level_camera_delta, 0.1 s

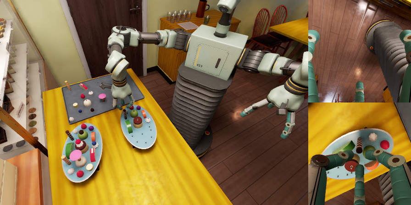R -132 592 514, 0 100 0, 63 0 78, 25, tips 0 -21 146, 18 10 146, -18 10 146. L 450 455 352, 0 100 0, -98 0 18, 142, tips 0 82 147, 71 -41 147, -71 -41 147. Base. Camera 766, 3 74 67, 100 -4 0

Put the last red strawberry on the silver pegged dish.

R500500500500500500501t500500500i500500500m500500500 L500500500 B500500501
